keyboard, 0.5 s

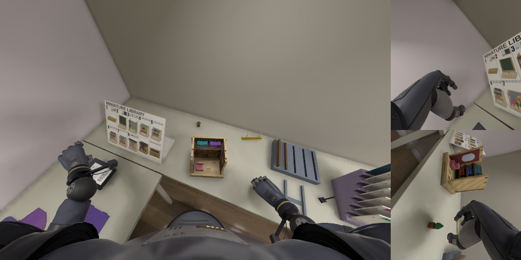R 305 640 174, 33 75 57, -77 -14 62, 20, tips 15 22 124, 15 72 125, 6 44 74, -10 40 66, -22 39 59. L -477 502 276, -45 71 54, 45 71 -55, 28, tips 14 -18 124, 15 -76 126, 6 -44 74, -10 -40 66, -21 -39 60. Base. Head 0 52. Camera 722, 0 79 61, 100 0 0

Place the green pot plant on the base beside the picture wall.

R> f22 w1 q1 L> x1
